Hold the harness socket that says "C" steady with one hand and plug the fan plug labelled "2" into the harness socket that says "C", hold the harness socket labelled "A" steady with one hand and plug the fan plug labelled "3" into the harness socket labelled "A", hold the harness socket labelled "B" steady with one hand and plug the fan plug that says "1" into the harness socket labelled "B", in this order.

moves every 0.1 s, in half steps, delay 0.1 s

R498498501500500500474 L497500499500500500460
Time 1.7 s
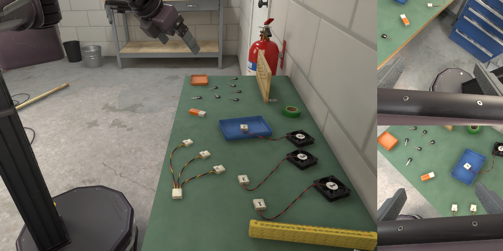C531 R492550433545577546568504427110e406518355 L439554527522564426411482457110e351524598

R521516497498504501500 L511518482498500496460
R556540492496508502500 L535546456495502494460
R580558492497510503500 L552566439493504490500
R588564491497510503500 L556570435493502490460
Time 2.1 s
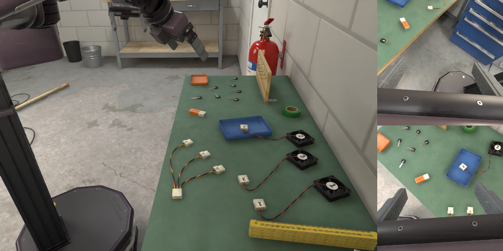C531 R501556432545578543566504425100e411516355 L444561521523561424410483459098e355527597

R585562490497512503500 L554570434493502490460
R581558490496512502500 L549568434492502488460
R579556491496512502500 L547568435492502488474
R582558492496512502500 L549568434492502488500
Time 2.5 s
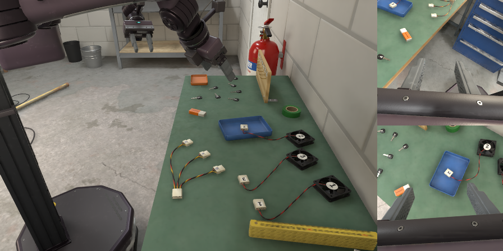C531 R520571430546580538559504419084e426515358 L457577506526555420408488462040e367537592

R584560491496512502500 L554568434492502488500
R585560490496512502500 L554570436493500490500
R584558491496512500500 L552570435493500490500
R582558492496512500500 L550568436494502487500
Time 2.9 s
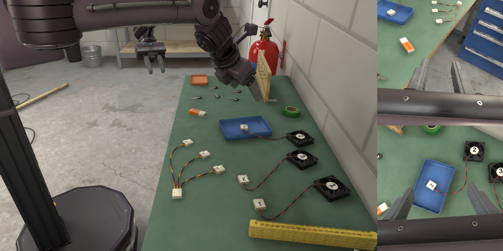C531 R542586427547583531551503414084e446519366 L471594489529548417407494464036e382550580

R583556493498512501500 L550566436494502487500
R584558493498512501500 L553568437492500488500
R584558491496512500500 L539550454
R584556491496512500500 L513520481498500496500
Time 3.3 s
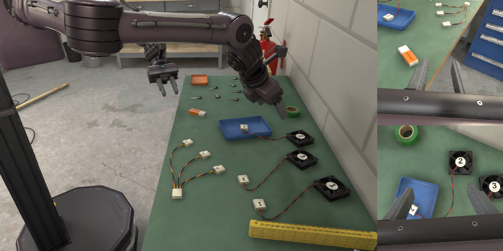C531 R559598425548584526544502410084e457524375 L481608477530542414406499466036e391556569

R580554492496512500500e564532583
R576554494498510501500e567528599
R564536495497508499500e551520593
R531514497
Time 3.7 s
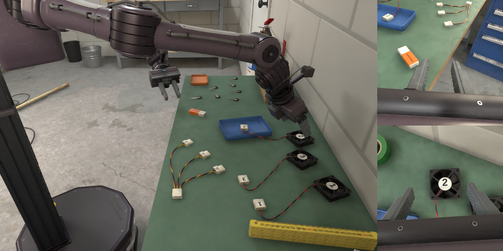C531 R578612423549585519536501407084e473531396 L482609476531541414406500466036e392558566

hold
R495494498
hold
hold
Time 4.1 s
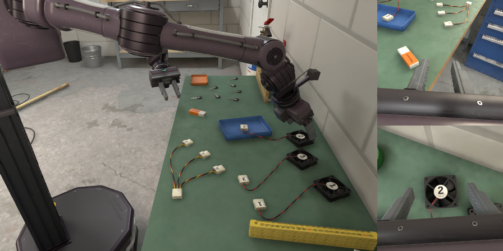C531 R579613423549585519535500407084e473531397 L482609476531541414406500466036e392558566

hold
R495496504 L497498503
R493494503
hold
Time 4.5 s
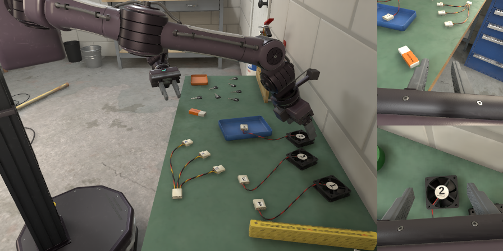C531 R579613424549585519536500407084e473531397 L482609476531541414406500466036e392558566

hold
hold
R503520501500502500492
R507540501
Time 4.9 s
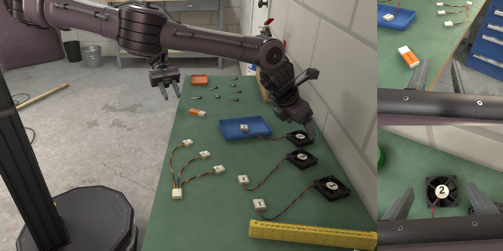C531 R580614423550585518535500406084e474532398 L482609476531541414406500466036e392557566

R503536503
R498520501
hold
hold
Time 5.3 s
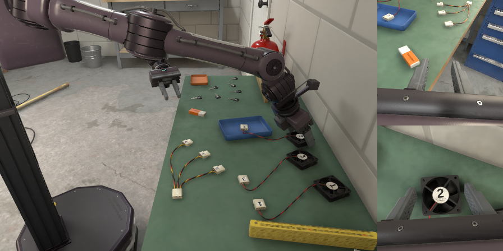C531 R581620424549585518535500406076e475535402 L482609476531541414406500466036e392557566

R496496500
R496498502500500500476
hold
hold
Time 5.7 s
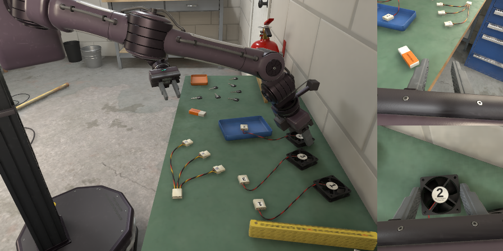C531 R581620424549585518535500406060e475535403 L482609476531541414406500466036e392558566

hold
hold
R496496500500500500492
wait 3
R494496501
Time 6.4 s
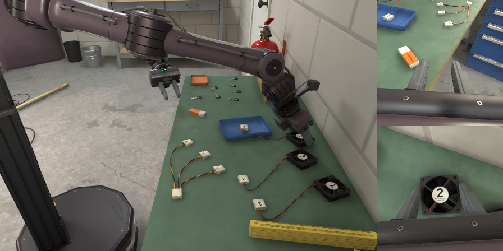C531 R581620424549585518535500406059e475535403 L482609476531541414406500466036e392558566

R492482506499498498500
R489458518499496498500
R479450540500488500500
R465464568501472502500
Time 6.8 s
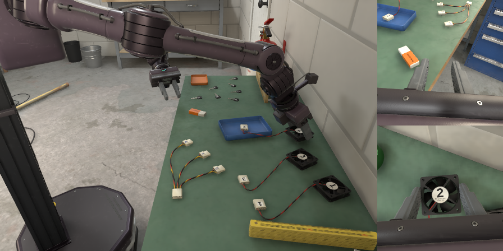C531 R580615426550585519537500407059e474533400 L482609476531541414406500466036e392558566

R459480589501462502500
R456488601500456500500
R449492602500454500500
R440494595500452500500
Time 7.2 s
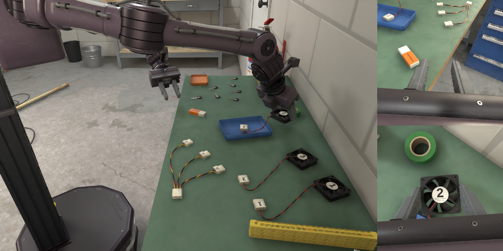C531 R571611447541585533563500422059e474530398 L482609476531541414406500466036e392558566

R429496587500450500500
R420500580501448502500
R415506574501448502500
R418510570502452499500
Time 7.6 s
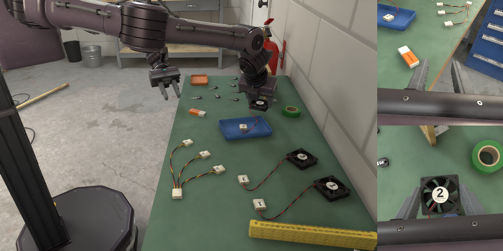C531 R553612468523585547590500457059e474530399 L482609476531541414406500466036e392557566

R428520559502464499500
R445532544503480501500
R466532526
R484524509
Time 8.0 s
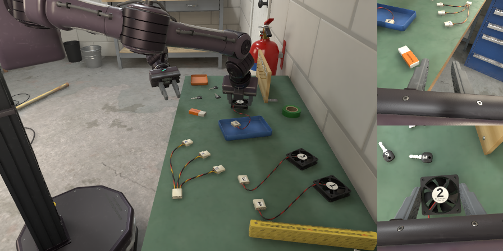C531 R542617477514585552596500473059e474531399 L482609476531541414406500466036e392557566

R492512501
hold
R498498501
hold
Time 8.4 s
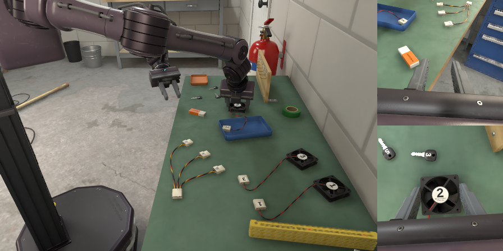C531 R541620478514584552596500473059e474533400 L482609476531541414406500466036e392557566

hold
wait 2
R497496497
hold
hold
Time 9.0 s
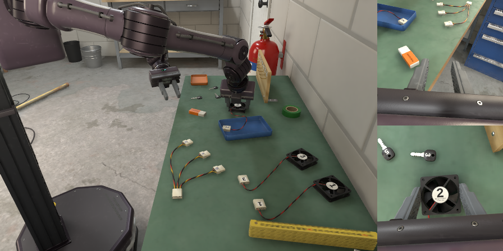C531 R541620478514584552596500473059e474533400 L482609476531541414406500466036e392557566

hold
R514484498497478488500
R533472496496456476500
R549472496495442469500
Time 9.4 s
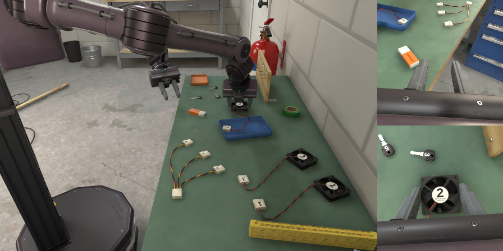C531 R545617477513584553599491490059e475531402 L482609476531541414406500466036e392557566

R554478493493434466500
R557480494494432463500e526480582
R552484494495436465500e522480587
R531486497497456479500e514494575
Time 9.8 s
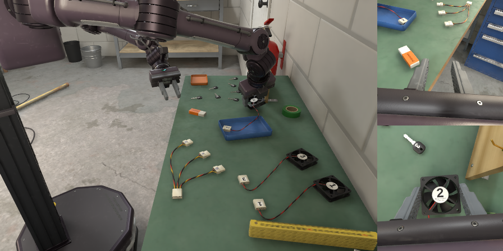C531 R556614476508583554589469533059e479528413 L482609476531541414406500466036e392557566

R503494501498482501500e507508560
R470510507496506526500
R447520513493522543500
R446522516491526544500
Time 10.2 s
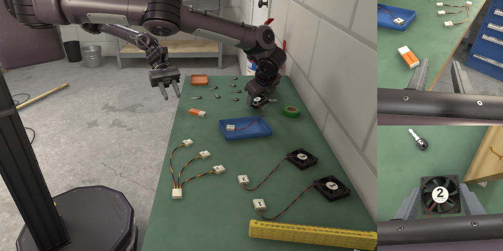C531 R555615477496585553588477542059e481528426 L482609476531541414406500466036e392557566

R455518512493522534500
R470516507496512520500
R485512500498504510500
R490506498
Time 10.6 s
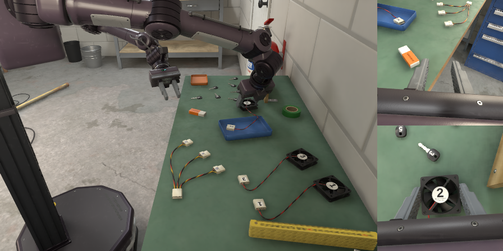C531 R549619479485585551595499530059e481532434 L482609476531541414406500466036e392557566

hold
hold
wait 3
R491496500
R489496500
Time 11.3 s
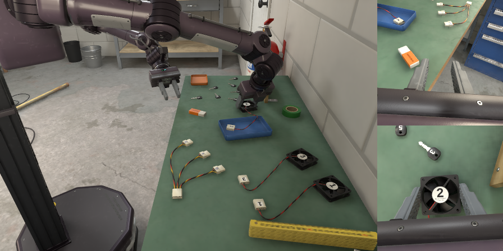C531 R548620479484585550595500530059e480533435 L482609476531541414406500466036e392557566

hold
hold
R493496499499500498517
hold
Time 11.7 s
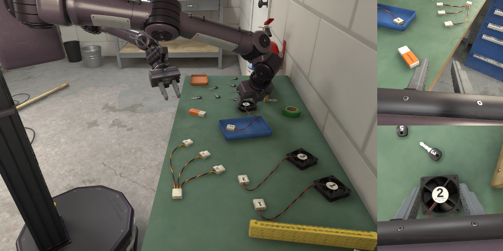C531 R548620479484585550595500530059e481533434 L482609476531541414406500466036e392557566

hold
hold
R495492498 L499498492500498500500
R494472496501504502500 L508504455501488497500
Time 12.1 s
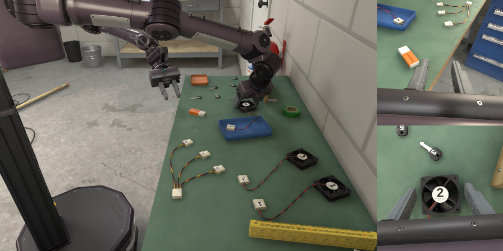C531 R548620479484585550595499531076e481532434 L482609476531541414406500466036e392557566

R492454493498512505469 L517508420500478496500
R489460485490532518500 L510504440501484497500
R485476481483554530500 L502498479
R484488483479570536500 L499498503499498498500
